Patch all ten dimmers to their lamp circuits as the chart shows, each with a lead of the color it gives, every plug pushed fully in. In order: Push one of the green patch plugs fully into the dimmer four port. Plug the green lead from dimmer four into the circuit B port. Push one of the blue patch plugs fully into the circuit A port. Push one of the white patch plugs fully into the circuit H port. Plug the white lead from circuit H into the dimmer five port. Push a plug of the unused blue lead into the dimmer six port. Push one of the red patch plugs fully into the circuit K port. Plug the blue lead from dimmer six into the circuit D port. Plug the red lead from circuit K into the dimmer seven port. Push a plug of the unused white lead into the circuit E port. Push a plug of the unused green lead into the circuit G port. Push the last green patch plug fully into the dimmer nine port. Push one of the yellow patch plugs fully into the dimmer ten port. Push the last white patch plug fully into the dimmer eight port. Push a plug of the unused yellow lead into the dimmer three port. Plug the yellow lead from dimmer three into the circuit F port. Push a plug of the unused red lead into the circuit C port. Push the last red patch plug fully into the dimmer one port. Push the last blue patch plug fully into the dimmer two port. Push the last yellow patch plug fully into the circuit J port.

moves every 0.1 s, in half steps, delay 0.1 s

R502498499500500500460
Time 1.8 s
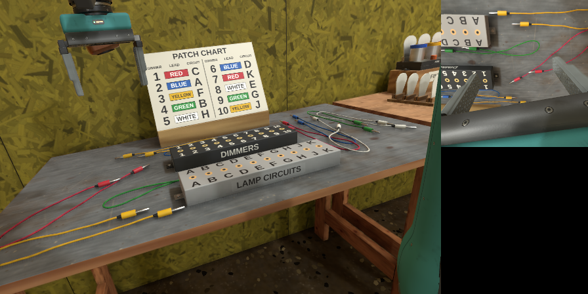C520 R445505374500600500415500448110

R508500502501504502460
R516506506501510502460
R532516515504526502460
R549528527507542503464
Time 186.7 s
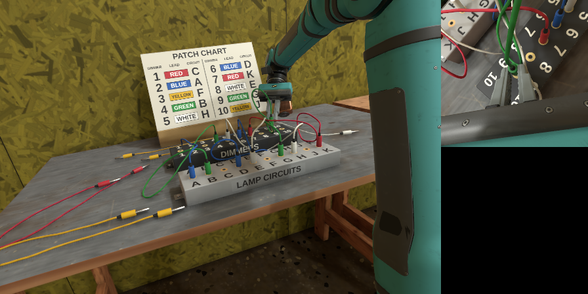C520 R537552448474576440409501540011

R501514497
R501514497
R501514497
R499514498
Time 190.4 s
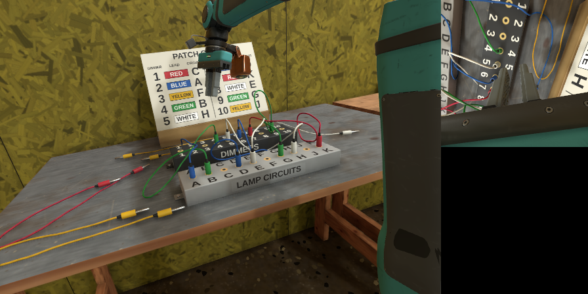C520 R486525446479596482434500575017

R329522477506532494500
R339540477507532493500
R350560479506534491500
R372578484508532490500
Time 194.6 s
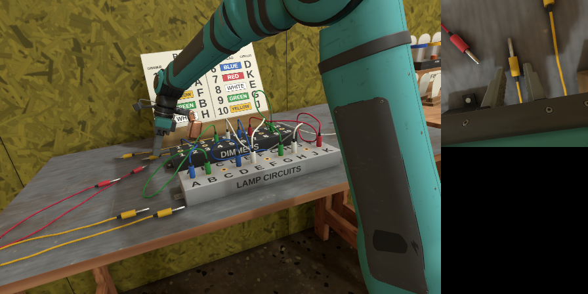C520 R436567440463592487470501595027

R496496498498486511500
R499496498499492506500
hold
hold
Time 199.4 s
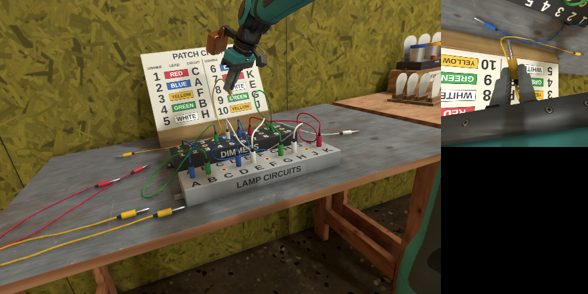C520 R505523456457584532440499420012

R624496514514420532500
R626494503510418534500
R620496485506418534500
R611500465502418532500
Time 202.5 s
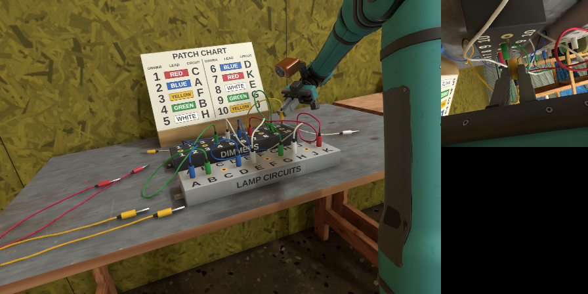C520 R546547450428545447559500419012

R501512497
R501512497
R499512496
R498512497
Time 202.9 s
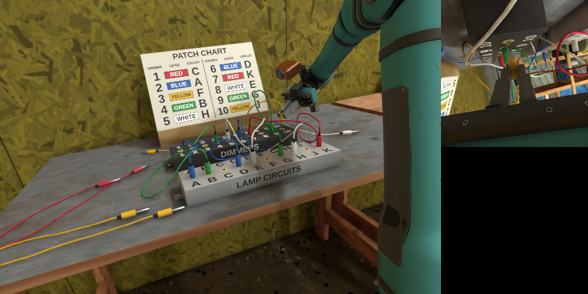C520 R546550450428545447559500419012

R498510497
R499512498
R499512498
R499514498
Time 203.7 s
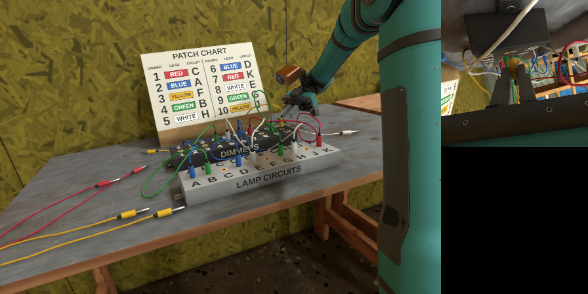C520 R546553450428544447559500419012

R498516497
R498518497
R498518497
R497518495
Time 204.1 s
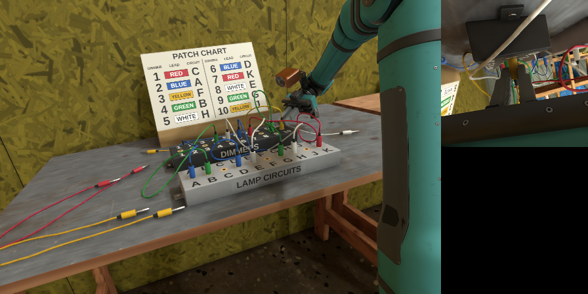C520 R546555450428544447559500419012

R497520495
hold
R499498498500500500500
R499498498501500497500
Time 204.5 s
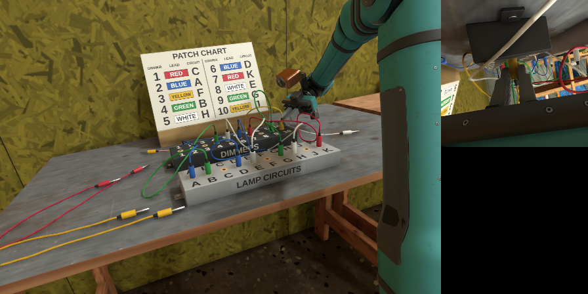C520 R546556450427544447559501419012

hold
hold
hold
hold
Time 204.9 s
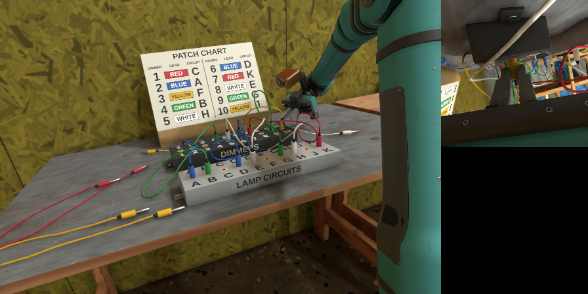C520 R545556450428544447559500420012

R498498497502500499510
R501496497502500499506
R507488503
R515474509503500498500
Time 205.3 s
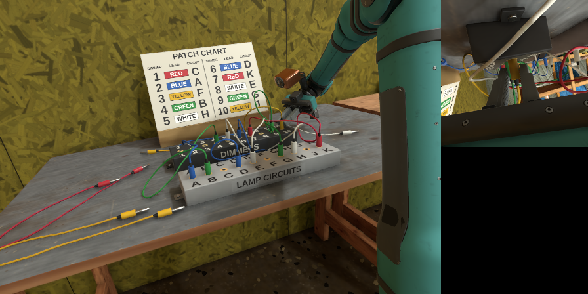C520 R545556450428545447559500420018

R530446516508506490500
R539418520514510481500
R540394514518518473500
R536384507520526468500
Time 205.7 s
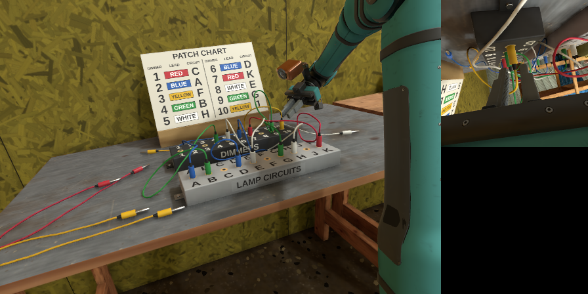C520 R550548453429551451557500418018

R532392501520536468500
R534406497516548470500
R538426496511564473500
R544442495509578477500
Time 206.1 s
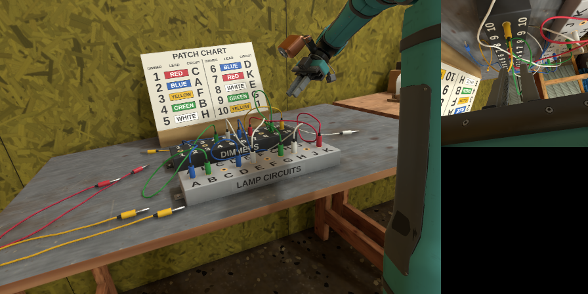C520 R556532453432567470540500408018

R546460494505588482500
R551472493503594486500
R551486493499598488500
R552492495499600491500
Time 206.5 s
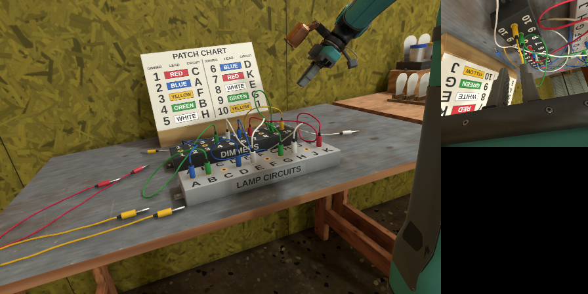C520 R563525453433574504494500400018

R551496493500602493500
R551498493500602493500
R551498493498600494500
R553498494498600494500
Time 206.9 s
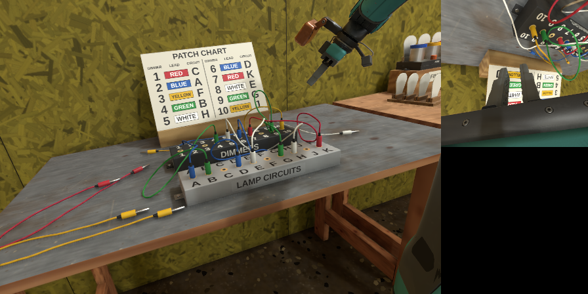C520 R571525452447577536444500417018

R553498494497600495500
R552500492497600495500
R549502491495600496500
R548508492493598497500
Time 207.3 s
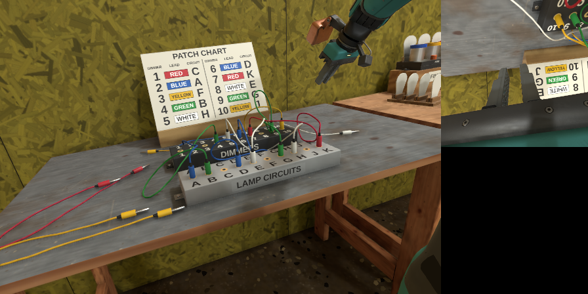C520 R579525452474579555409500458018

R544512495493596497500
R542520494492592498500
R540528495490592499500
R539534493488594501500
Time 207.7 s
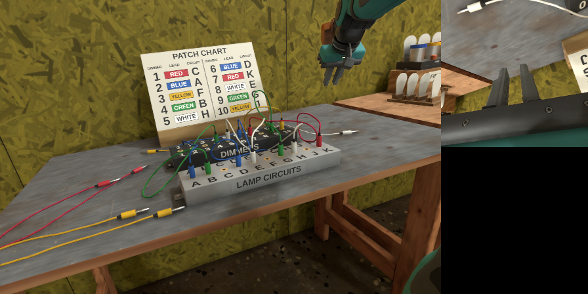C520 R586527451504582557400499508018

R537544495488598503500
R536552493486600504500
R533560492487600509500
R532566493486598512500
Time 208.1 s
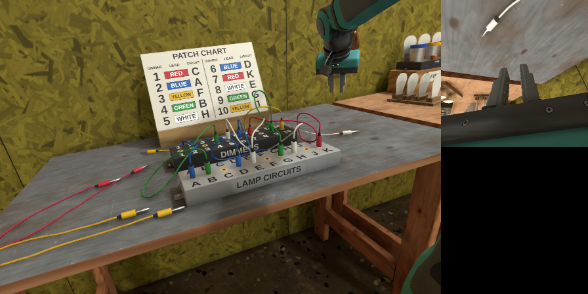C520 R592534450528586543418499557018

R529572493487598513500
R527574494488596515500
R524572493489592517500
R522566493491584515500
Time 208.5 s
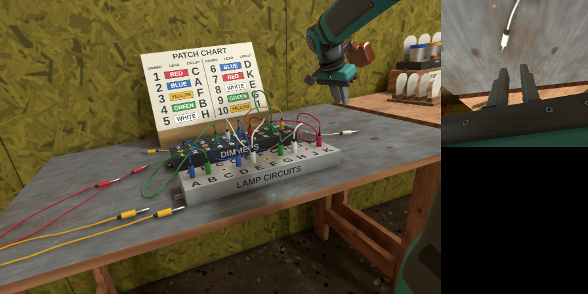C520 R596545449538591520457498590018

R517552493494568513500
R513538494497550509500
R507520496499530506500
hold
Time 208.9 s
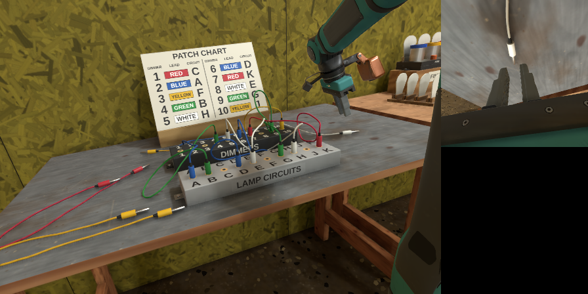C520 R599554449535594503493499600018

hold
hold
hold
R501504497498500494510
R501508497499502484500
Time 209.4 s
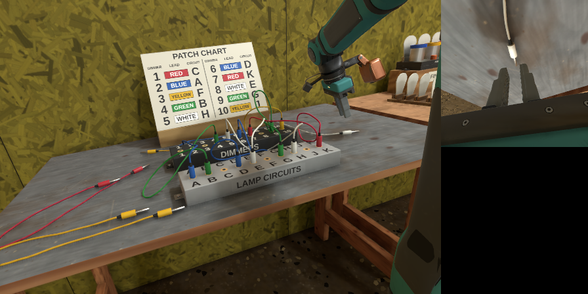C520 R599555449534594502497499600018

R503520498498502468500
R506532498500504452500
R508548497500504442500
R508556497501504437500
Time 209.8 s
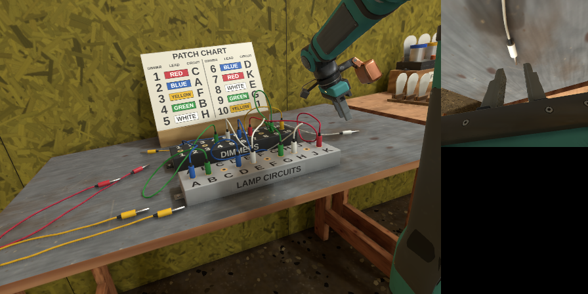C520 R600557449547589500498501600028

R506554498501502447500
R503546498501502461500
R502534499502500477500
R501524497501500487500
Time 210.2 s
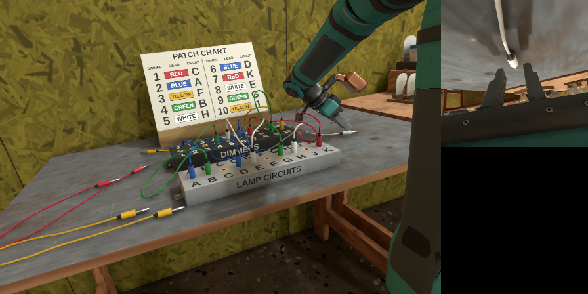C520 R601566449571571499500501600028

hold
hold
hold
hold
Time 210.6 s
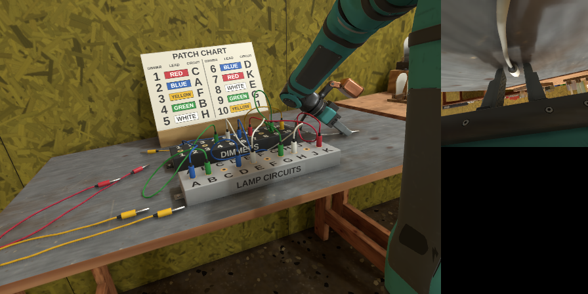C520 R601569449574567500500500600028

R499498498500500500472
hold
hold
hold
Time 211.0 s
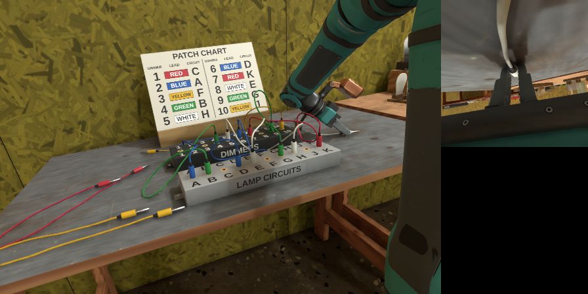C520 R601570449574567500500500600012

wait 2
R499484498502500506500
R498466497503500515500
R495432496502500528500
R488400493500498540500
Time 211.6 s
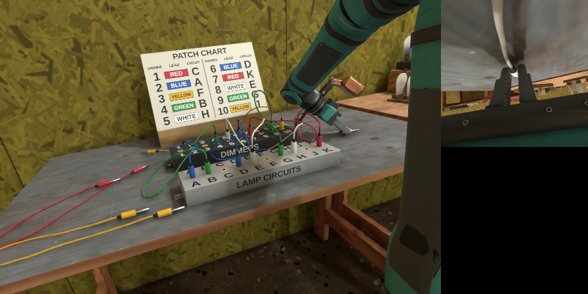C520 R601567449572570500500500600012

R479368490500494550500
R468346488500492558500
R456336484499490560500
R445338481498488562500
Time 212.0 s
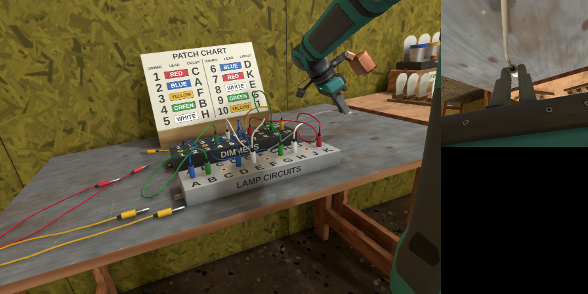C520 R598548448551586501498500600012

R428358478496486560500
R412386472496486560500
R390424467497488557500
R369456462496488555500
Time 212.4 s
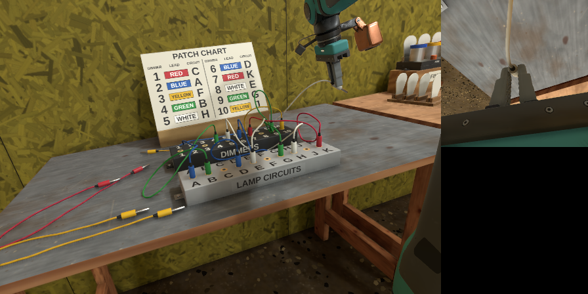C520 R587526444521598502491500600012

R350480462493488555500
R335492465490488557500
R326496473489488560500
R323498483488488561500
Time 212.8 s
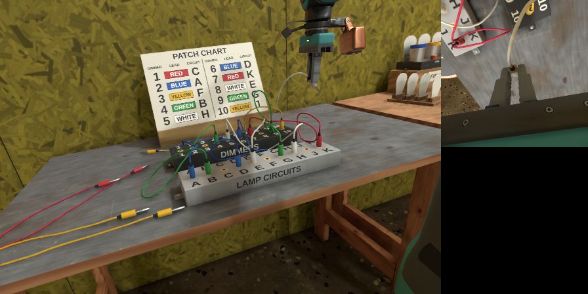C520 R564522439491600499484499599012

R331500499488488558500
R349504514489490555500
R379518527490490550500
R408538532489492545500
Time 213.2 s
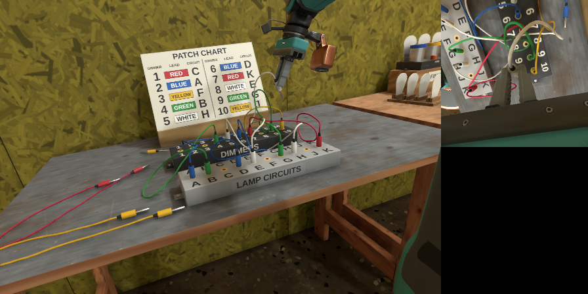C520 R538522439462592492478499598012

R439576528488492544500
R462606518487492542500
R479618512490494535500
R489608505492496524500
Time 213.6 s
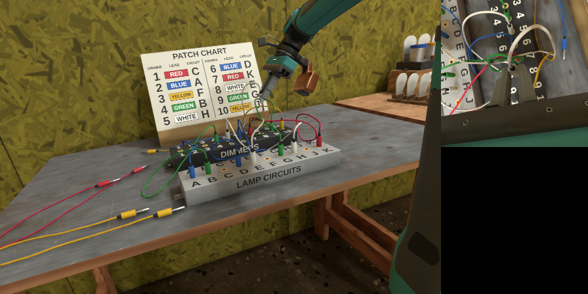C520 R528533444442580484473499596012

R496578501
R498552497
R498526497498500501500
hold
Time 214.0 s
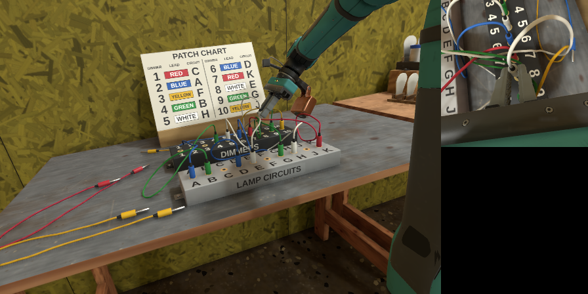C520 R527546444436574482472500596012

R501502497
hold
hold
hold
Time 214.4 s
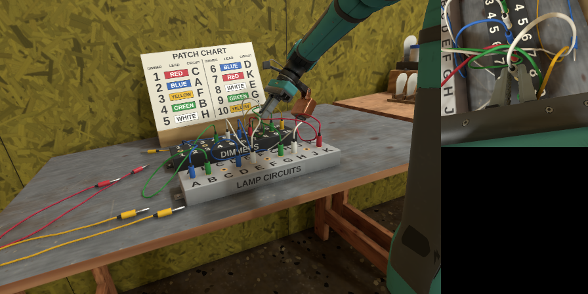C520 R528547444436574481472500596012

R499498498
R499502498501500502500
R498506497
R498512497
R498514497
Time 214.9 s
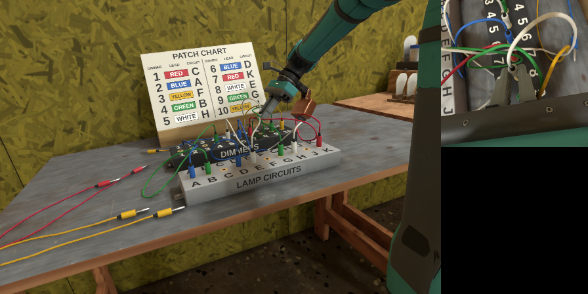C520 R527548444435574481472500596012

R499514498
R499512498
R501512497
R501512497
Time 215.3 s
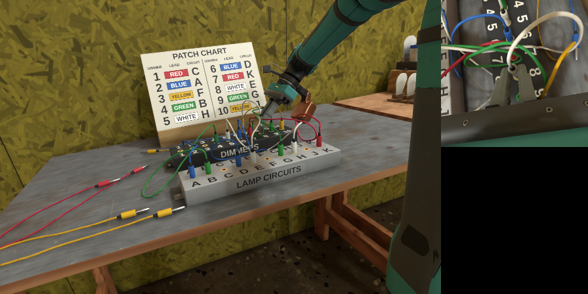C520 R527550444435574481472500596012

R499514498
R499512498
R499512498
R499514498
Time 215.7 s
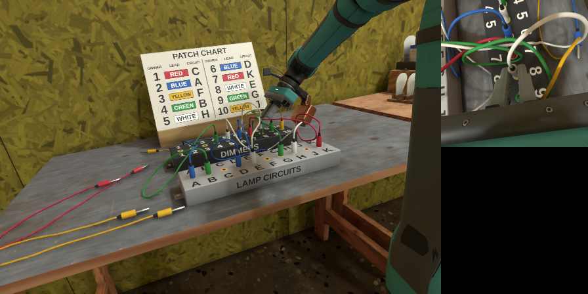C520 R527552444435574481472500596012

R499514498
R499516498
R499516498
R499518498500500500500
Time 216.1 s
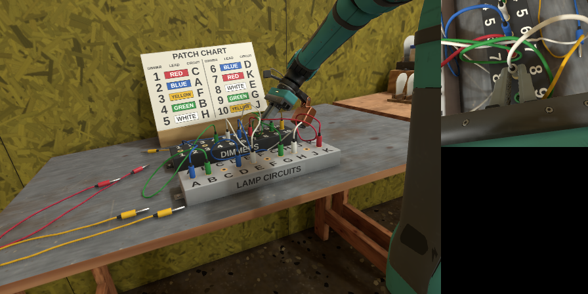C520 R527554444435574481472500596012

R499520498
R499522498
R499522498
R498522497
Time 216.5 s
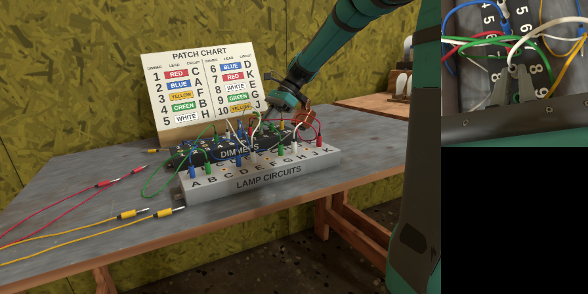C520 R527556444435573480471500596012

R496522498
R496522498
hold
R499498498500500500500
hold
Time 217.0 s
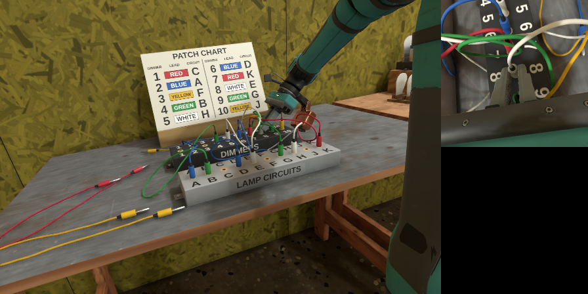C520 R527557444434573481471500596012

hold
hold
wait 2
R499498498502502499510
R501496497503502498506
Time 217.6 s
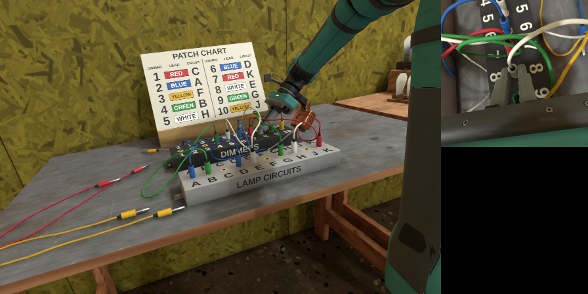C520 R527557444435573480471500596012

R506486498
R512470499
R518440502503500493500
R521412498504500485500
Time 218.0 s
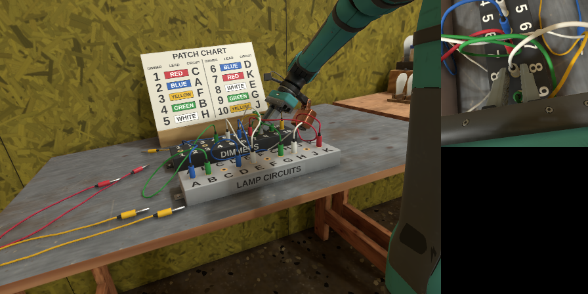C520 R528555444435574482472499596018

R512384492509500470500
R495372482513500458500
R471380467514500452500
R448400450513500455500
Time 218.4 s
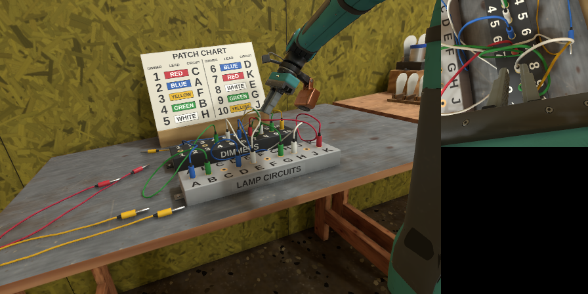C520 R530540444445582484472500596018

R424426428512500461500
R403450411511500466500
R387472395511500469500
R377486387508500473500
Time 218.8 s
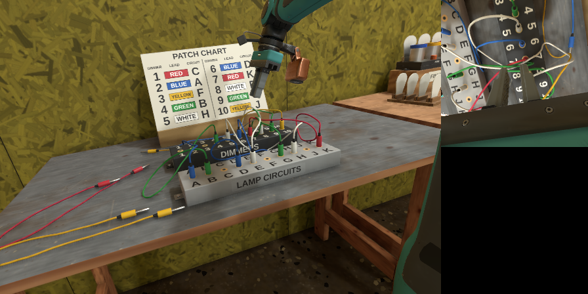C520 R520527435466593490472500596018

R374494382508500476500
R372498383506498477500
R371500381507498478500
R371502381506498479500
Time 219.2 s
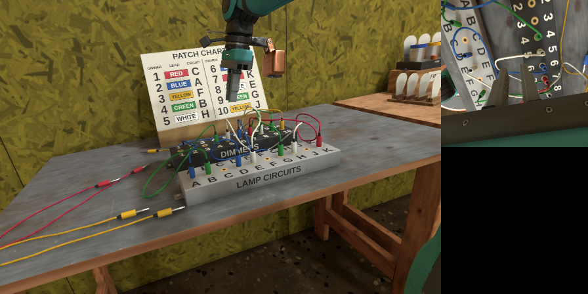C520 R501526417480598495472499596018

R371500381506500479500
R371500381506500479500
R371500381506500477500
R370502382506500477500
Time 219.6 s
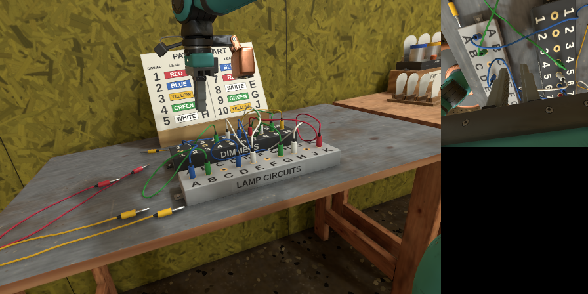C520 R481526399493600499471499596018

R371504381505500478500
R373512385505498478500
R382528391506498477500
R391550400507498474500
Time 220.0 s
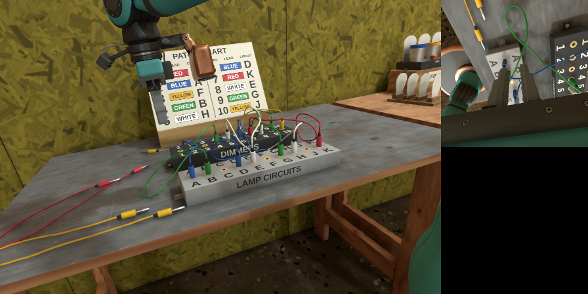C520 R461526381506600503471499596018

R407578413507500474500
R421604428506500472500
R442620445506500472500
R456620459507500474500
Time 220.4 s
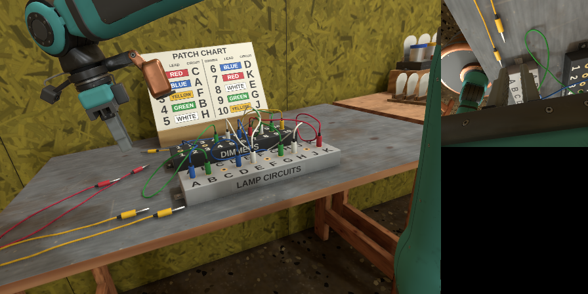C520 R445537367520598508471498596018

R472598473504500481500
R483570482503500486500
R492540488
hold
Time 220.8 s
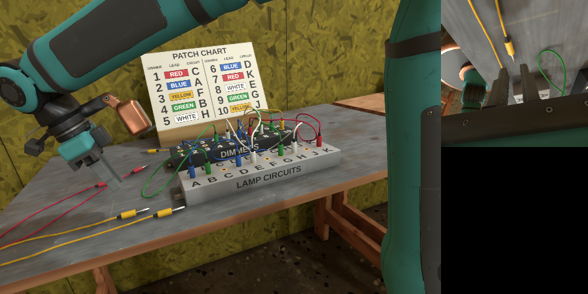C520 R439553362532594511471499596018

hold
hold
hold
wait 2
R504496502
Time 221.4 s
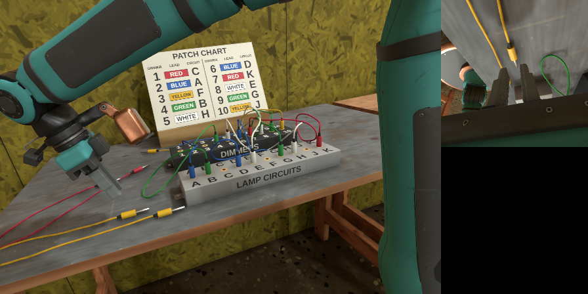C520 R438556361533594511471500596018

R506496501
hold
hold
hold
R503498501
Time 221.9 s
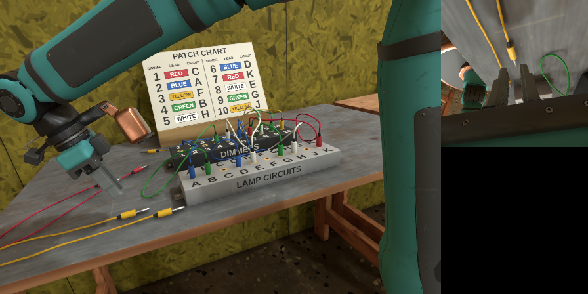C520 R439556361533594511471500596018

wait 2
R504500499503500493510
R504506499504500485500
R506516498511498469500
R509526499515498454500
R511538498519498442500
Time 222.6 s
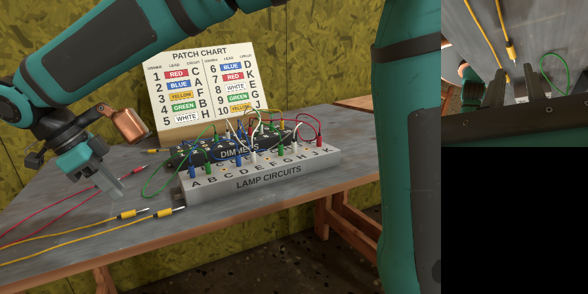C520 R439557361539591513470500596028

R512546499520498436500
R510548501517498446500
R507546500512498461500
R504534499508500476500
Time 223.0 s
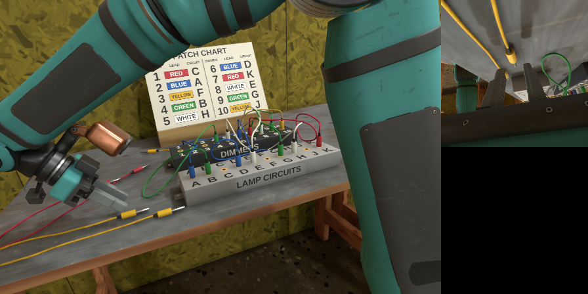C520 R440564361565573522469499595028

R504524499504500485500
R503514498
hold
hold
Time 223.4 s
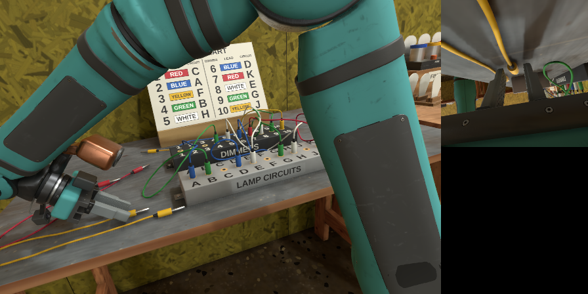C520 R441569361573564524469500595028

hold
hold
R503498501500500500472
hold
